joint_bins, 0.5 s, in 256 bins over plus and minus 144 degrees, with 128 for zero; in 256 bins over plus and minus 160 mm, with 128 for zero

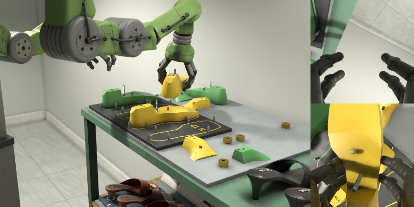R joints -3 -6 79 33 150 123 -152, 561 -121 143, 9 23 -97, 43 -89 -17, 62, tips 18 -40 146, 18 38 146, -18 35 146, -18 -33 146. L joints 8 -21 70 64 151 96 63, 595 270 153, 53 7 -85, -17 99 -2, 65, tips 18 41 147, 18 -41 146, -18 -41 146, -18 41 146. Torso joints 796. Base. Camera -504 -899 474, 74 60 -29, 63 -78 0

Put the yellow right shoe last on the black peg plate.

128 128 128 128 128 128 128 95 128 128 128 128 128 128 128 128 128 128 128 128 128 128 128 128 128 128 128 133 128 128 128 128 128 128 128 128 128 128 128 128 128 154 214 112
